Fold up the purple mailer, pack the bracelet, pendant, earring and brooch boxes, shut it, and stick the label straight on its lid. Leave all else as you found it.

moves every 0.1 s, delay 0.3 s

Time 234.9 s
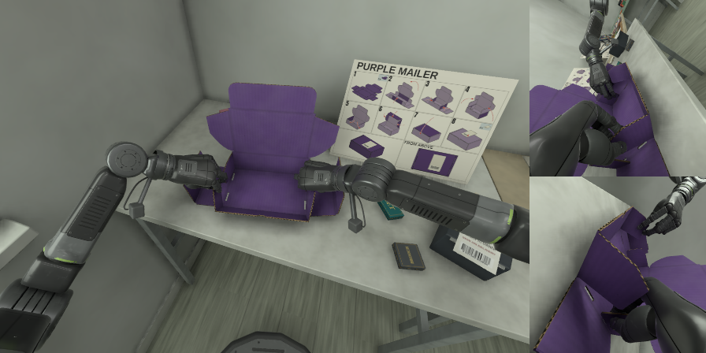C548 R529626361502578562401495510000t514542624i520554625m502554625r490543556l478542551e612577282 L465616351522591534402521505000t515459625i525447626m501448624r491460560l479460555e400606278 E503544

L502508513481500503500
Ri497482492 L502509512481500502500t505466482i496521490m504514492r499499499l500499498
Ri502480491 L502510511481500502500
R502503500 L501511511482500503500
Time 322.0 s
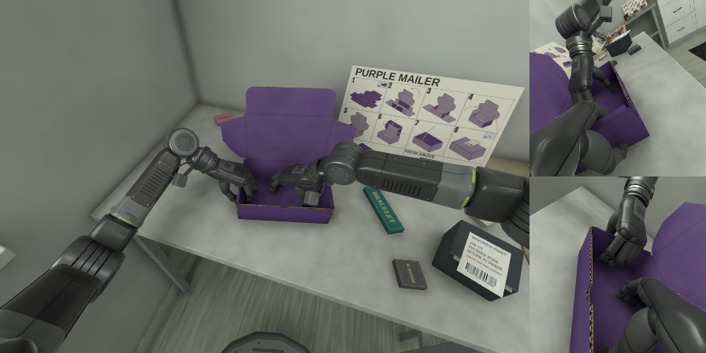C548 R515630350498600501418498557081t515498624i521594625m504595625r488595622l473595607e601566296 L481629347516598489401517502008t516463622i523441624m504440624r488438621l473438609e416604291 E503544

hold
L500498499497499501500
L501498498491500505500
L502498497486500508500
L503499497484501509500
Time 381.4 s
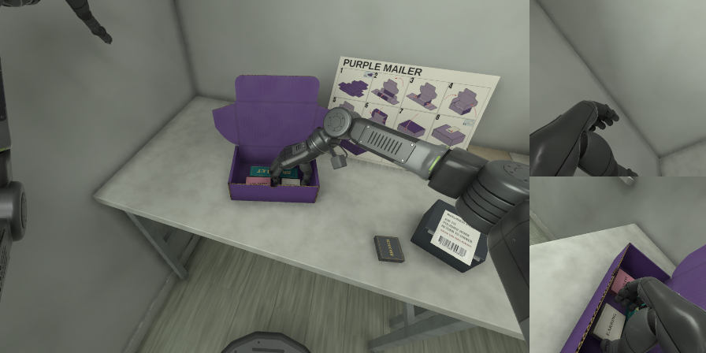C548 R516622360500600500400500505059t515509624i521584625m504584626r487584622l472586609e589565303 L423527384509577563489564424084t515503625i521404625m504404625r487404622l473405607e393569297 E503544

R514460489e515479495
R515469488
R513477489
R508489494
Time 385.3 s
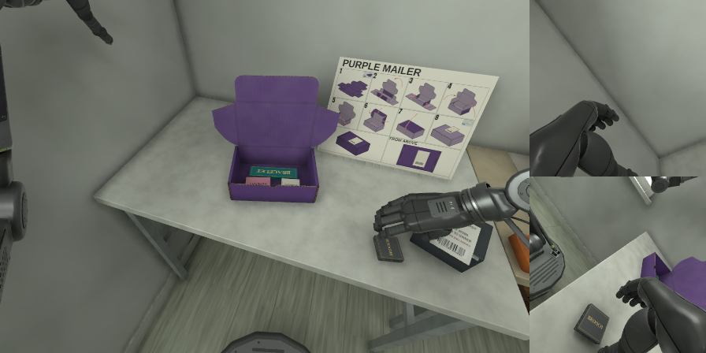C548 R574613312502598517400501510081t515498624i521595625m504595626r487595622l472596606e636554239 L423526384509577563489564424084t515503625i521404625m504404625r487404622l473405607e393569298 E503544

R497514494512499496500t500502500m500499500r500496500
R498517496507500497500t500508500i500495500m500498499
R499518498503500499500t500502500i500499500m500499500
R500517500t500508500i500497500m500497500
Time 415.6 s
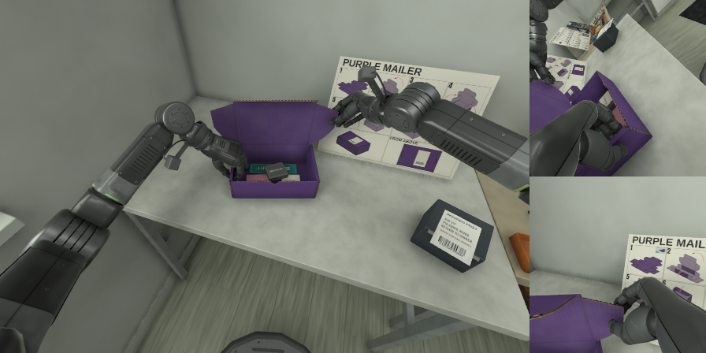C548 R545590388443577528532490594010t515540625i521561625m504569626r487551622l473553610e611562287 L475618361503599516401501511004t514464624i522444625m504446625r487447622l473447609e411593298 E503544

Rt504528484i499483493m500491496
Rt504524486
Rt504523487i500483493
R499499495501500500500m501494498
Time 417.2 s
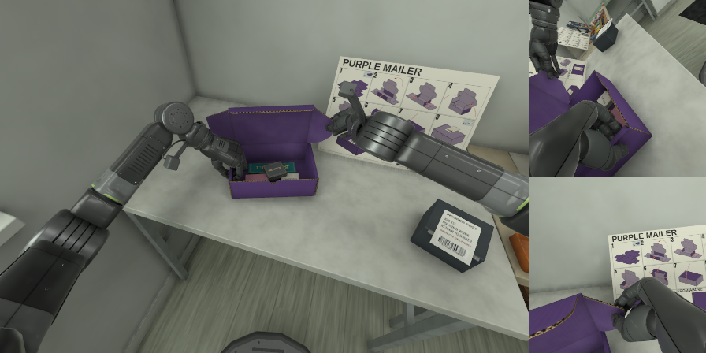C548 R539590378454571553566488574000t515549621i520560625m504563624r487559622l473561610e607572289 L475618361502599516401501511004t515464625i522444624m504446624r487449621l473448609e410593298 E503544

R483501497500519500500
R488500498499513500500
R497499498499501500500
R507499499500489500500e520495490
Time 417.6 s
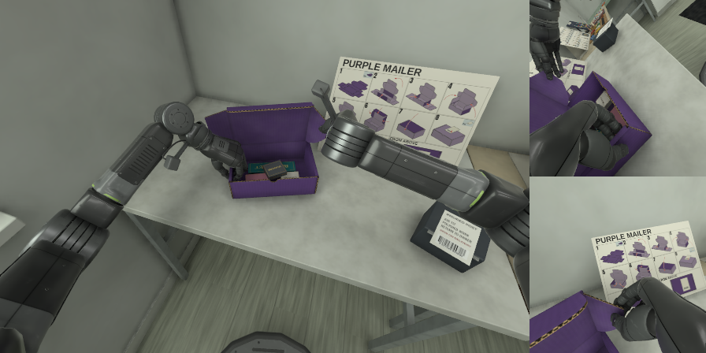C548 R534590377470570565584488552000t516549621i522560625m504562624r487558621l473561610e594574298 L475619361502599516401501511004t516464625i522444624m504447624r487449621l473448609e411593298 E503544

R511500499500483500500
R512499500500480500500
R510498501499479500500
R510499503499479499500
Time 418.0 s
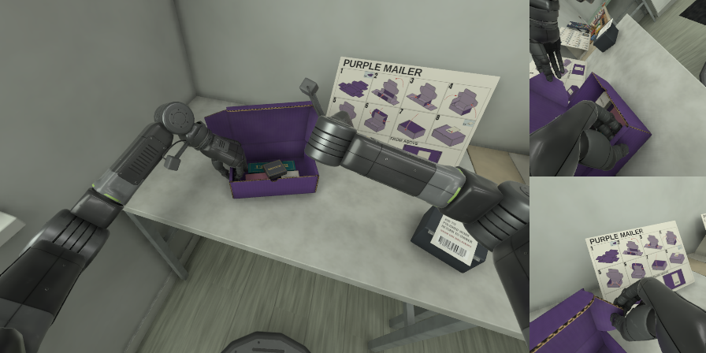C548 R535590377469570564583488554000t517549622i522560625m504562624r487558621l473561610e599573295 L475618361503599516401501511003t516464625i522444625m504447624r487449621l473448609e411593297 E503544

R509499504499479499500
R510499505499480499500t502522488i498479491m500497499e520488485
R510498506499481499500
R508498505499485499500
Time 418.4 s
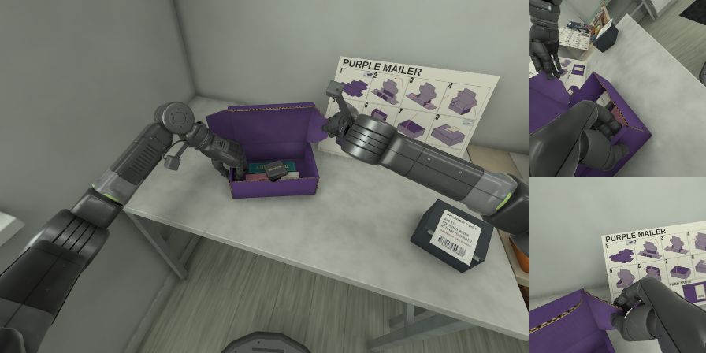C548 R538590378453571552565488575000t517548622i522560625m504562623r487558621l473561610e609571287 L475618361503599516401501511003t516464625i522444625m504447624r487449621l473448609e411593298 E503544

R504498502500492499500t502523487l500499500
R500498499
R499498499500499500500
hold
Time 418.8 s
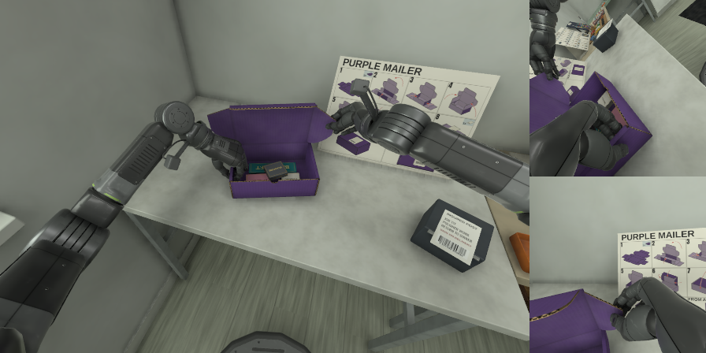C548 R541590380443573539546489588000t517548622i522560625m504562623r487558621l473561610e614567284 L475618361503599516401501511004t516464624i522444624m504446624r487449621l473448609e410593298 E503544

Lt506465483r502506497
Rt501518491i499483493 Lt504473489i498512496m501507497r501505498
Rt500506497i499494498m500499500 Lt502490497i499504499m500502499r500502499
Rt500499500i500501500m500501500r500501500l500501500 Lt500501500i500499500m500499500r499500500l500499500
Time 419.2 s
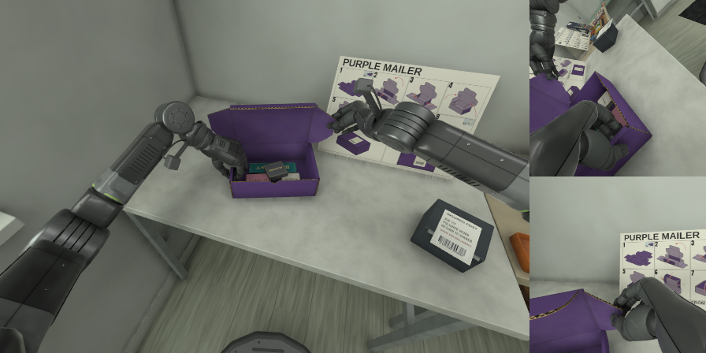C548 R542590380443573538545488589000t516548622i522560625m504562623r487558621l473560610e614567284 L475618361503599516401501511004t516464625i522444624m504446624r487448621l473448609e411593298 E503544

Rt500499500i500501500m500502500r500502500l500502500 Lr500499500l500498500
Rt500499500i500501500m500503500r500503500l500503500 Lt501501500i501498500m500498500r500498500l500497500
Rt500498500i500501500m500503500r500503500l500503500 Lt501501500i500497500m500498500r500497500l500497500
Rt500492500i500505499m500506500r500506500l500507500 Lt500505499i500494500m500494500r500493500l500494500
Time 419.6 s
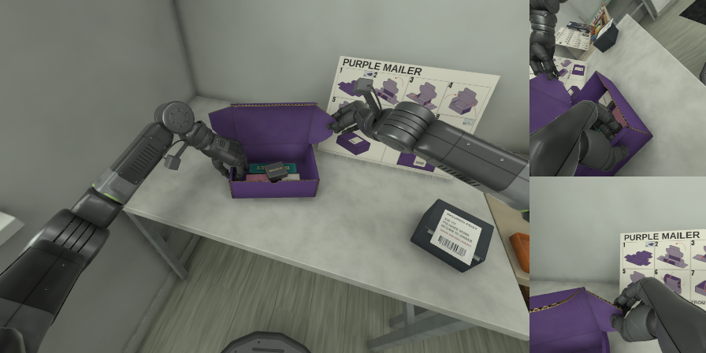C548 R541590380443573538544489589001t516546622i522563626m504562624r487559621l473561610e614567284 L475618361503599516401501511008t515467625i522443625m504445625r487447622l473447609e411593298 E503544

Rt499482501i500510499m500510501r500509500l500509500 Lt500510499i499488500m500488500r500488500l498486500
Rt499482502r500508500l500508500 Lt499513499i499484500m500484500r501484500l500485500
Ri500504500m500503501 Lm500487501l499486500
Rt500494501i500498501m500499501 Li499495500r501490500l500490500
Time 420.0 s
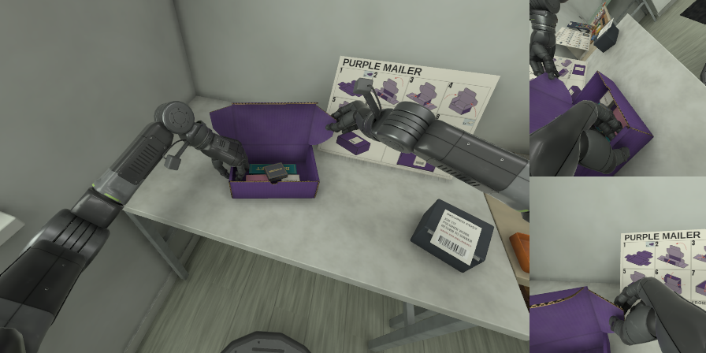C548 R541590380443573538544489589016t516538623i522568625m504570624r487566621l473569610e614567284 L475618361503599516401501510020t516472624i522436625m504438625r487440622l473438609e411593298 E503544

Rm500497501 Lr500495500
Rt500498500m500497500
hold
hold
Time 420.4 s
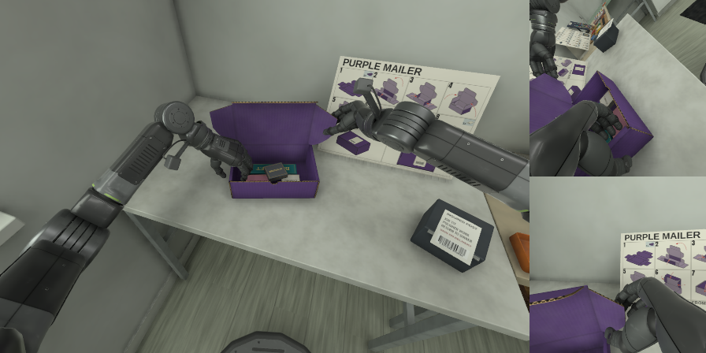C548 R541590380443573538544489589031t515525624i522571626m504572625r487571621l473573610e614567284 L475618361503599516401501510041t515481624i521425625m504425626r488425622l472423609e411593298 E503544

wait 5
R501497498 L500497500500501500500
R505492495 L499489500500505500500
R510485492 L499479500500510500500
R514480489 L498470501500513499500
R515479487500499499500 L496467501500511499500
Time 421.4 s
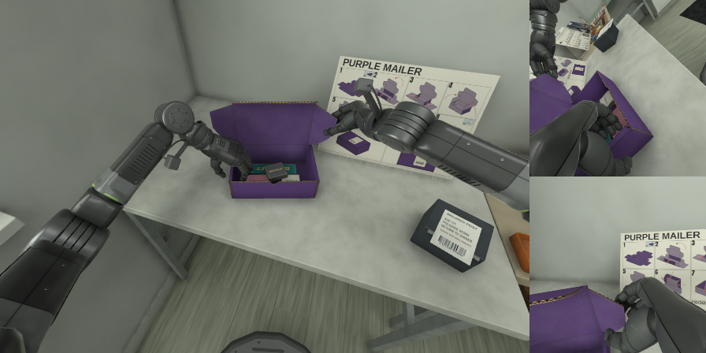C548 R542589379443573538544489589031t515524624i521570626m504570625r487571621l473573610e615566283 L475618361503599516401501512042t515482624i521425625m504425626r487425622l472422609e411592298 E503544

R514481487501496497500 L492472500499501497500
R510484488502493495500 L489479499497491495500
R504492490503489493500 L486484498497485494500
R499498492504487492500 L486485498497482494500
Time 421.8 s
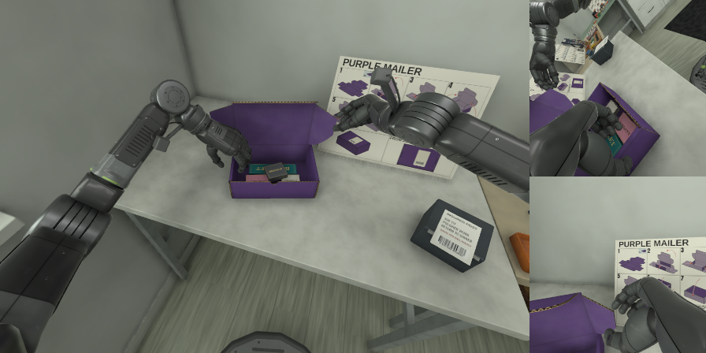C548 R548582375443573538543488589031t515524624i521570626m504570625r487571621l473573610e620562278 L474606362507599515404502526042t515482624i521425625m504425626r487425622l472422609e412586303 E503544

R497502492504485491500 L486486498497482494500
R496503492504485490500e504493495 L486485499497482494500
R496502492504485490500 L486486498497482494500
R496502492504484490500 L486485498497482494500
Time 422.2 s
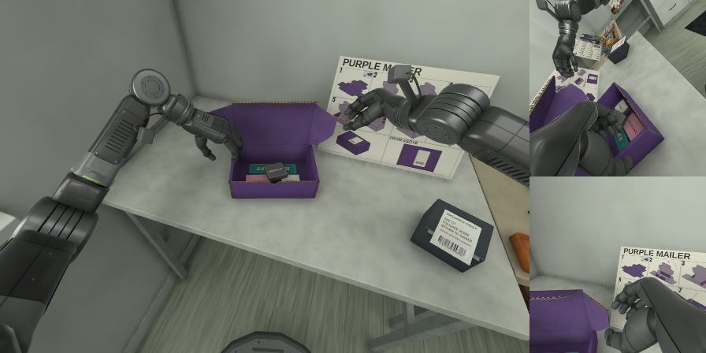C548 R549580371445577532527480594031t515524624i521570626m504570625r487571621l473573610e623560274 L469599361512598513401511504042t515482624i521425625m504425626r487425622l472422609e406587298 E503544

R496503492504484490500 L487486498496482494500
R497502492504484490500 L488486499496482494500
R497502492504485490500 L489487501496482494500
R496502492504485490500 L490488502496483494500
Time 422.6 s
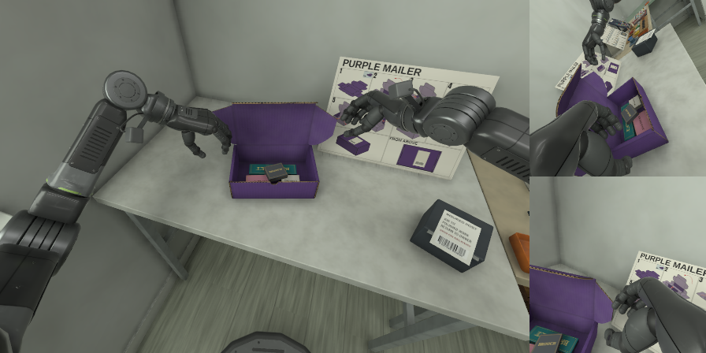C548 R548582368450583525502472596031t515524624i521570626m504570625r487571621l473573610e624557273 L464594361517598512404519478042t515482624i521425625m504425626r487425622l472422609e399589294 E503544

R496502492504484490500 L491489505496483493500
R496502492504484490500 L493490507495483493500
R496503492504485490500 L495491509495483493500
R496503491504485490500 L497493511494483492500
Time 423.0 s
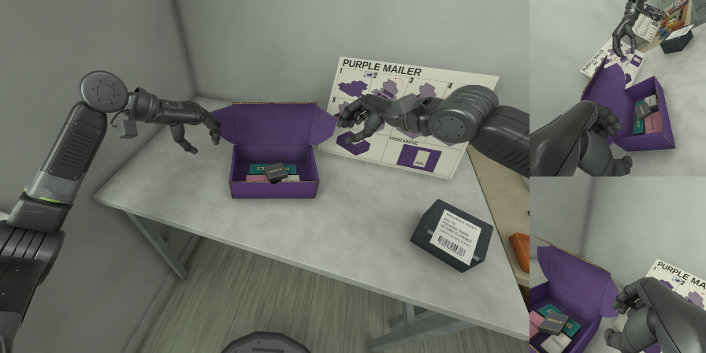C548 R547583365458589520476468592031t515524624i521570626m504570625r487571621l473573610e624556273 L459589362523597511415525453042t515482624i521425625m504425626r487425622l472422609e396590290 E503544

R496502491505484490500 L498494513494484492500
R496502492505484491500e497497505 L499494514494484492500
R495503492504484491500 L500494514494484491500
R495504493504484491500 L500494514494484491500
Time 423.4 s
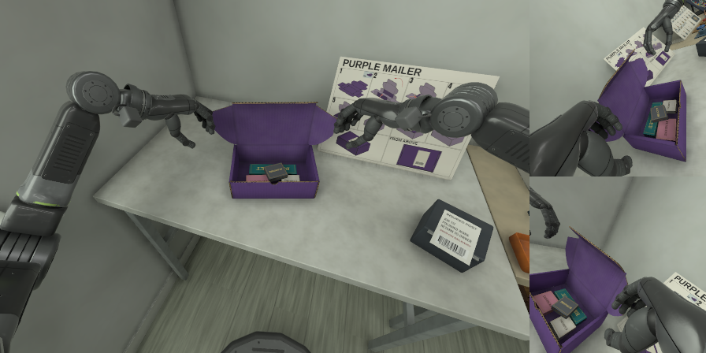C548 R546585362467593517452468582031t515524624i521570626m504570625r487571621l473573610e623556274 L458586367531595510433529432042t515482624i521425625m504425626r487425622l472422609e396590290 E503544

R494505494503484491500 L500495514494484492500
R494506495503484491500 L499494514494484492500
R494507496503483492500 L499494514494485491500
R493508496503483493500 L500494514494485491500
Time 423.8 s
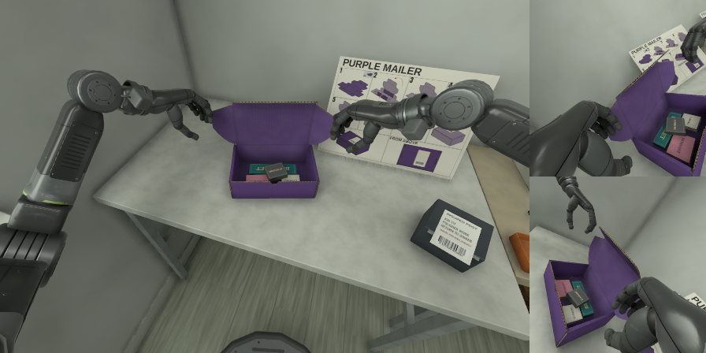C548 R544587359476596516431472566031t515524624i521570626m504570625r487571621l473573610e622555277 L458583373540591509454529416042t515482624i521425625m504425626r487425622l472422609e398591291 E503544

R493509498503483494500 L500495514494484492500
R492509499503483494500 L500495514494483492500
R492510499503482494500 L500495514494484492500
R492510499502483493500 L499494514494485492500
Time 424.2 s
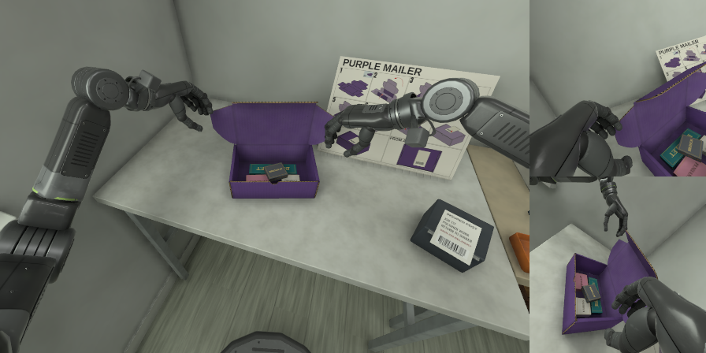C548 R542590358483597515414478546031t515524624i521570626m504570625r487571621l473573610e618557281 L458581379549586511478525406042t515482624i521425625m504425626r487425622l472422609e401591293 E503544

R492511500502483493500e485501516 L500494513494485492500
R491510500502482494500e485500515 L500495512495485492500
R491510499502482494500 L500496509496489494500
R492510499502483494500 L500497506497492496500
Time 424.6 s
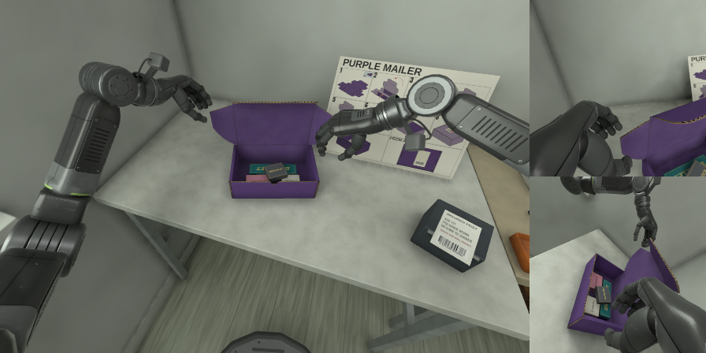C548 R539595358488598514404485522031t515524624i521570626m504570625r487571621l473573610e613559287 L458579386556581515502517401042t515482624i521425625m504425626r487425622l472422609e405591296 E503544

R493510499502484494500
R493509499502485494500 L500498500
R494507499502488495500 L500498499500500500500
R495504500501491497500
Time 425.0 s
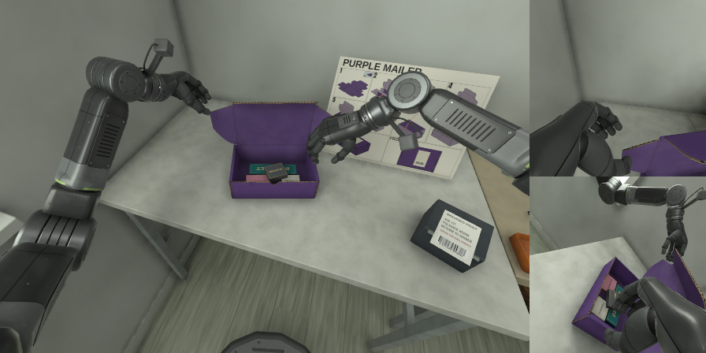C548 R536600358493599515400493497031t515524624i521570626m504570625r487571621l473573610e606560292 L459578390560578520518510402042t515482624i521425625m504425626r487425622l472422609e408591298 E503544

hold
hold
R501499498501500500500
hold
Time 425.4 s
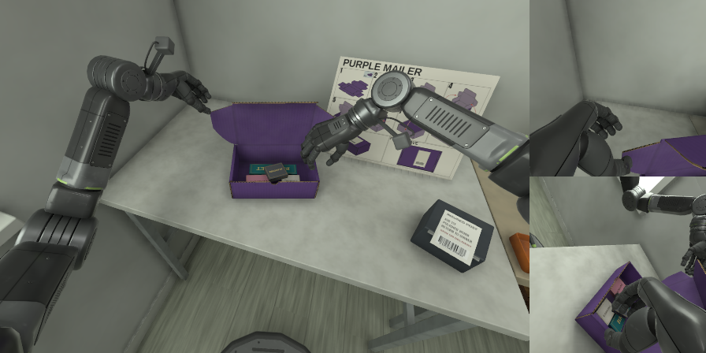C548 R534603358496599516402499481031t515524624i521570626m504570625r487571621l473573610e602560296 L459578390560577520519510402042t515482624i521425625m504425626r487425622l472422609e408591298 E503544

R500499499
R500503500 L502503499501499500500
R500509502500499500500 L506510498502498500500
R500515503500497500500 L510516497503497500500
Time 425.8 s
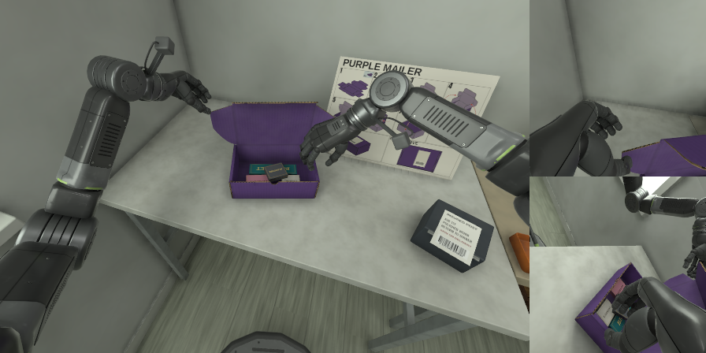C548 R534603358496599517402499480031t515524624i521570626m504570625r487571621l473573610e603560295 L459578390560578520519510402042t515482624i521425625m504425626r487425622l472422609e408591298 E503544

R500517503500497500500 L512519498504496500500
R500518503500497500500 L512520498504496500500
R500518504500497500500 L511519497503496500500
R500517504500497500500e492505504 L508514497503497500500
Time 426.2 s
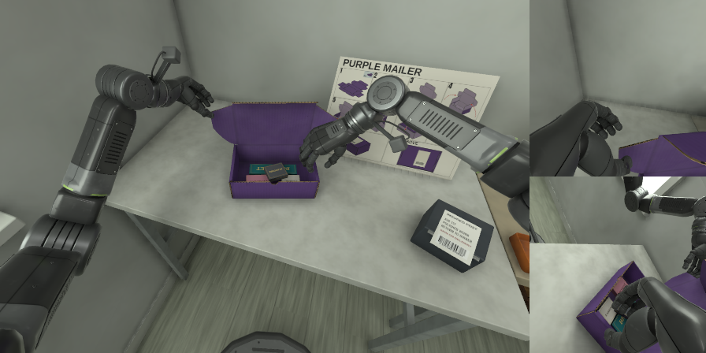C548 R534608359496599516402499478031t515524624i521570626m504570625r487571621l473573610e601563296 L461583390559577524522513403042t515482624i521425625m504425626r487425622l472422609e410596295 E503544

R499516503500498500500 L504506498
R500512502
hold
hold
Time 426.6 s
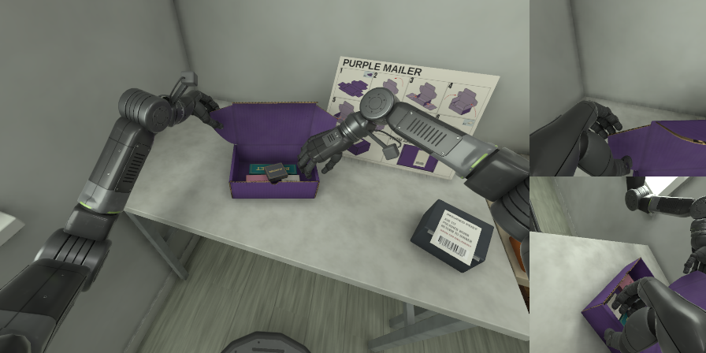C548 R534616361495599516403499474031t515524624i521570626m504570625r487571621l473573610e598566298 L465590389558576530526518405042t515482624i521425625m504425626r487425622l472422609e411601292 E503544

hold
R500499499500499500500t500504500i500494499m500495500r500495500l500496500 Lt500496501i500504501m500506500r500505500l500504500
hold
Rt500504500i500494500m500495500r500495500l500496500 Lt500495500i500505500m500506499r500505500l500504500
Rt500504500i500496500m500495500r500495500l500495500 Lt500495500i500507500m500506500r500505500l500505500
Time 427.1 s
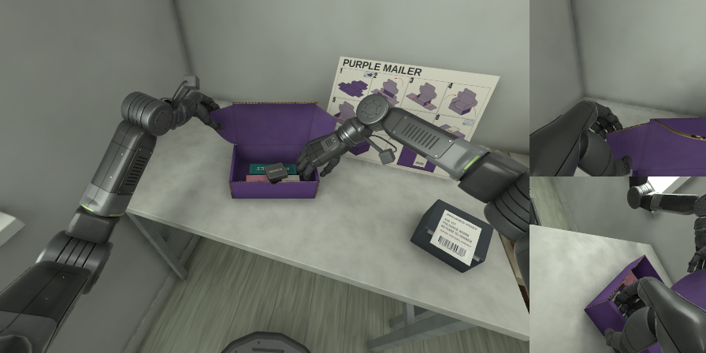C548 R534618361495599516404499474031t515524624i521570626m504570625r487570621l473573610e597567298 L465590389558576530526518405041t515481624i521425625m504425626r487425622l472422609e412601292 E503544

Ri500496500m500495500r500495500l500495500 Lt500495500i500506500m500505500r500505500l500505500
Rt500504500i500495500m500495500r500495500l500494500 Lt500496500i500506500m500505500r500505500l500505500
Rt500504500m500495500r500495500l500494500 Lt500495500i500507500m500506500r500505500l500505500
Rt500504500i499500500m500495500r500495500l500494500 Lt500495500i500506500m500505500r500505500l500506500
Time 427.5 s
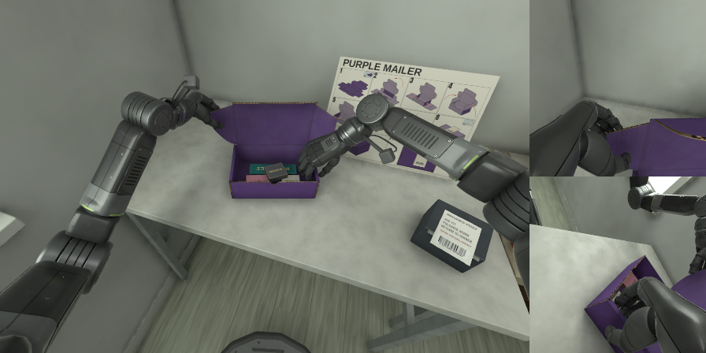C548 R534618361495599516404499473018t515529624i521562625m504563625r487563622l473566610e597567298 L465590389558576530526518405027t515475625i521433626m504434626r487432622l472429609e412601292 E503544

Rt499504500m500495500r500495500l500494500 Lt500495500i500507500m500506500r500505500l500506500
Rt499504500i500501500m500495500r500495500l500494499 Lt500495500i500507500m500506500r500505500l500506500
Rt499500500m500497500r500495500l500495499 Lt500495500i500507500m500506500r500505500l500506500
Rt501512496i500493498m500497498r500498500l500498500 Lt500495500i500506500m500506500r500505500l500506500
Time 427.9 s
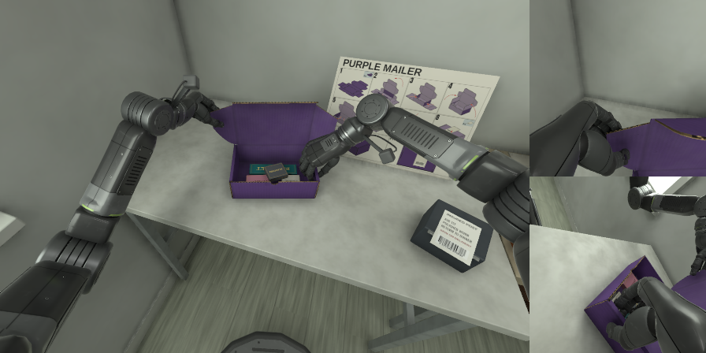C548 R534618361495599516404499473009t516534624i521560626m504556625r487557622l473559610e597567298 L465590389558576530526518405014t515469625i521440626m504441626r487439622l472436609e412601292 E503544

Rt503524490i499486495m500494496 Lt500495500r500505500l500506500
Rt504533483i499482492m500491494 Lt500493498i500506498m501502499r500508500l500507500
Rt504531485 Lt502480492i499510496m501505497r500507500l500507500
Ri499482493m501490495r500499500 Lt504468484i499515492m501507495r501505498
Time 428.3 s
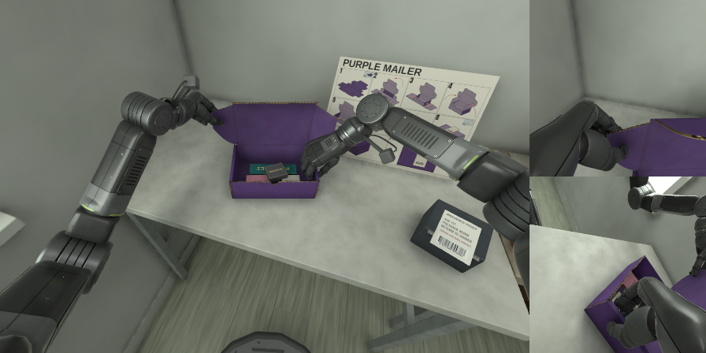C548 R534618362495599516404499473005t515536624i521559625m504555625r487552622l473554609e597567298 L465590389558576530526518405002t515465625i521448626m504447626r487444622l472443610e412601292 E503544

L501499496500500499500t505464482i498516492m500507496r501506497
L501500490501500498500t505464482i500518491m500508496
Ri499481492m501489495 L502500484502498496500t505467483i500520491r501505498
L505501482502495495500t504467483
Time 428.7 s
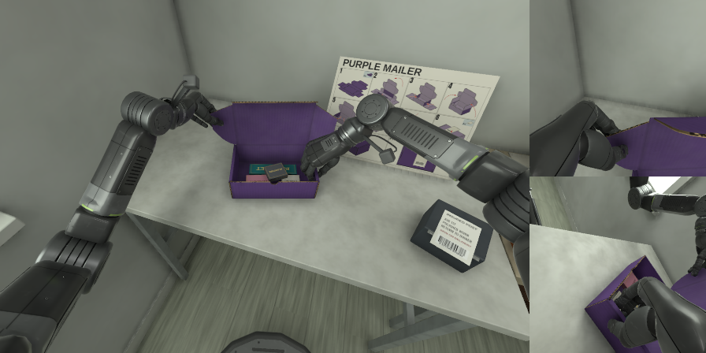C548 R534618362495599516404499473003t516539623i521559625m504555625r487552622l473554609e597567298 L465590389558576530526518405000t515462624i519450625m504449625r487449622l472451610e411601292 E503544

Rt502530485r501496498 L509502483501490495500i498521490
L512502485501486496500
L514501487501483496500
R498499500501500500500 L515501488501481496500
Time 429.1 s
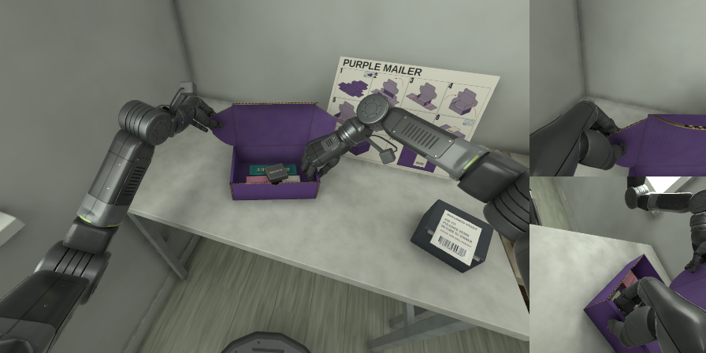C548 R534618361495599516404499473003t517538624i524558625m505554625r487552622l473554609e597567298 L466591384560572535532518407000t515461624i520450626m503450625r487450622l472451610e412606287 E503544

L515501490500480497500
L515501492500481498500e532508502
L515500494500481498500e526502506
R497499499 L515500494500481498500e518495511
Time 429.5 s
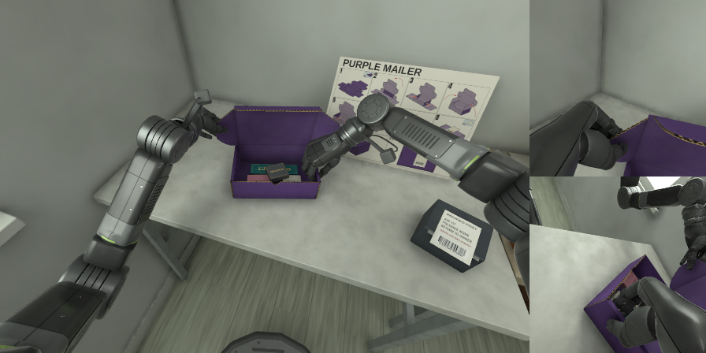C548 R534618362495599516404500473003t518537624i524558625m505553625r488550621l473554609e597567298 L470591380553568551556518419000t516462624i522449626m503451624r488452621l472451610e423613285 E503544

L516500495500481498500e514489516
L517501497500481498500t502467483i497523489m501506497e516487519
L513500498500488499500e513491513
Rt499531484i496482492m500492496r500500501 L503499498499500500500i497523489m501505498r500502499
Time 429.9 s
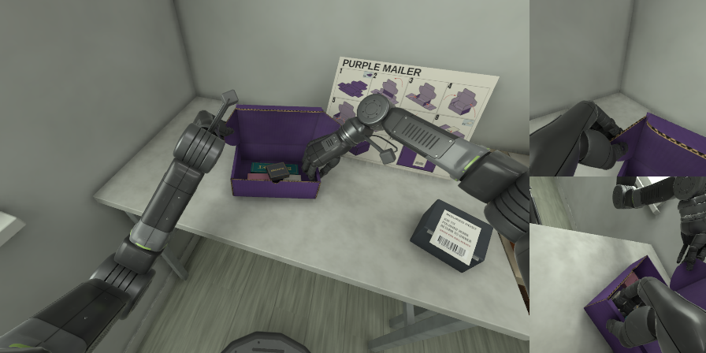C548 R534618362495599516404500473003t518537624i524558625m505553625r488549621l473554609e597567298 L473591378538567564577516438000t517461624i522449626m503451624r488453621l472451610e430612289 E503544

L495499499499511501500
L491499500500518502500
Rt499531484r500502500 L490499502500521502500
L490499502499522501500
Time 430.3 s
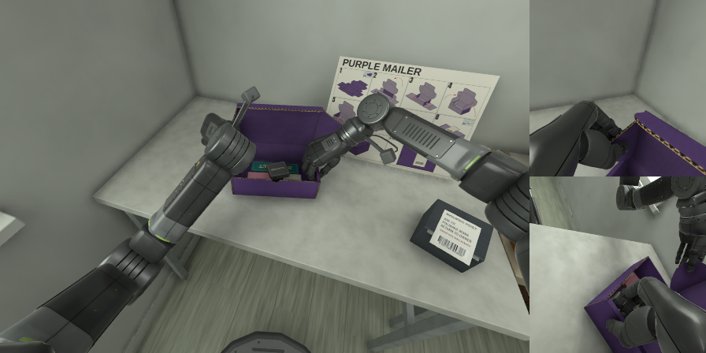C548 R534618362495599516404500473003t518537624i523558625m504553625r488549621l473554609e597567298 L475591378531567568584515447000t517461624i521448626m503451624r488454620l472451610e430609291 E503544

Rr500500499 L491499503499521501500t501468483e464491494
Rt499531485m501491495r500496498 L491499504500521502500
L491498506500521502500
L491498507499520502500
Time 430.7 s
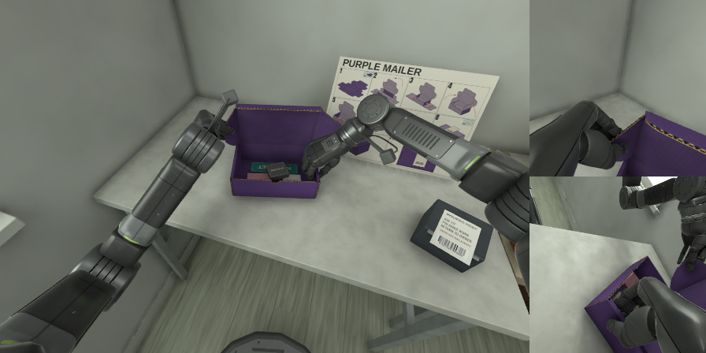C548 R534618361495599516404500473003t517538624i522558625m504553625r488551621l473554609e597567298 L472591379547568557566517426000t517461624i521448626m504451624r488454620l472451610e416608288 E503544

Rr501499500 L493497505500515502500
L496498502500508501500
Lt500468483m501504498r501502499
hold
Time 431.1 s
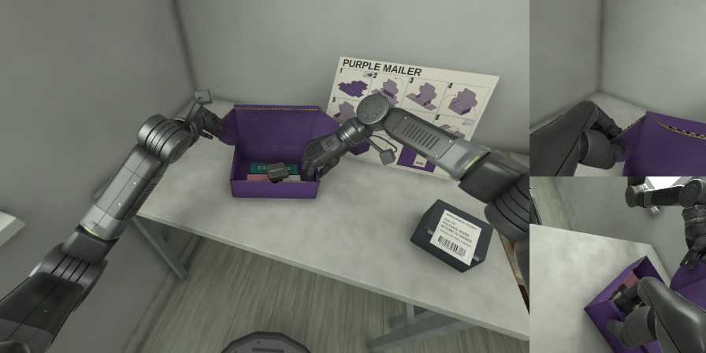C548 R534618361495599516404500473003t517537624i522558625m505554625r487550621l473554609e597567298 L468591381558570542543518411000t517461624i521449626m504451624r488454620l472451610e406602287 E503544

Rr500497498
Rt498523490i498486494m500493496r500498499
Rt499508498i499495499m500498499r500499500
Rt500499500i501501500m500501500r500501500l500501500
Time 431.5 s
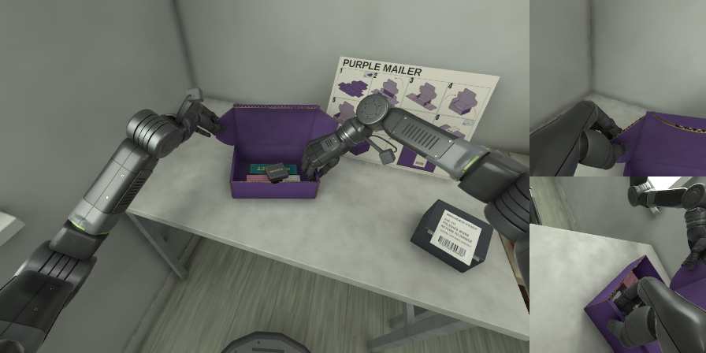C548 R534618361495599516404500473004t517537624i520558625m505554625r488550621l473554609e597567298 L468591382559570539539518410000t517461624i521449626m504451624r488455620l472451610e405602287 E503544

Rt500499500i501502500m500501500r500502500l500502500
Rt500499500i501502500m500502500r500503500l500503500
Rt500499499i500502500m500502500r500503500l500503500
Rt499495499i500505500m500507500r500507500l500506500
Rt498489500i500511500m500513500r500516500l500514500 Lt499468483r500501499
Rt497482500i500515500m500513500r500520501l500516500
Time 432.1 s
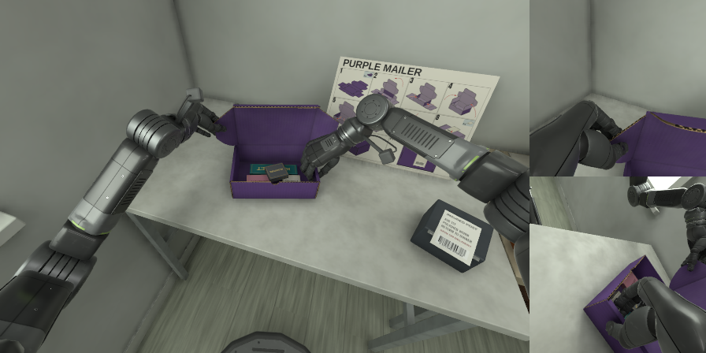C548 R534618362495599516404500473009t517534624i522561625m505556625r488553621l473557609e597567298 L468591382559570539539518410000t517461624i521449626m504451624r488455620l472451610e405602287 E503544

Rt498486500i499510500m499512500l500511500
Rt499494500i499504500r500508500l500508500
Rt500501500
Lm500503499
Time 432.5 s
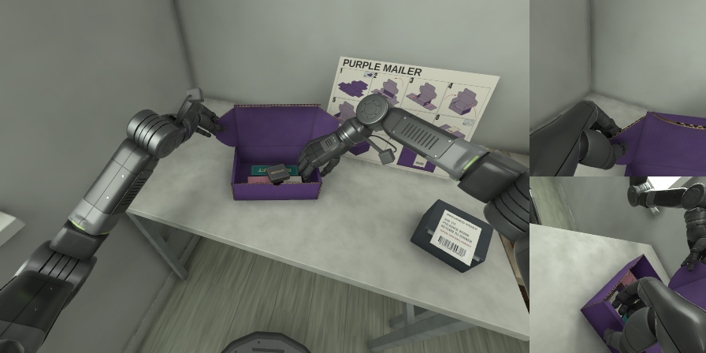C548 R533618362495599516404499473040t515518624i522575625m505571625r488573622l473573610e597567298 L468591381559570539539518410000t516461624i521449626m504451625r488454620l472451610e405602287 E503544

hold
hold
hold
R500498499
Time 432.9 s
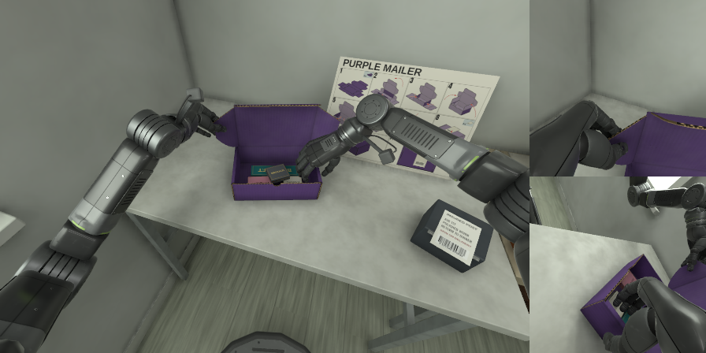C548 R533618362495599516404499473042t515518624i521575625m504575625r487576622l473577610e597567298 L468591382559570539539518410000t516461624i521449626m504451625r488454620l472451610e405602287 E503544

hold
R500497499
R500489499
R501479499
R502470499500502500500
R503468498499504501500
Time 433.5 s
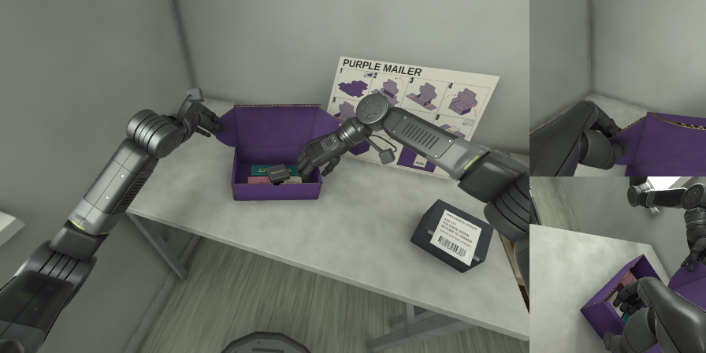C548 R533618361495599516404499473041t515519624i521575625m504575625r487576622l473577610e597566298 L468591382559570539539518410000t516461624i521449626m504451625r488454620l472451610e405602287 E503544

R507471498498509503500 Lt498468483r501503499
R511479498498514505500e517492489
R513484497498517506500
R513485497497518507500
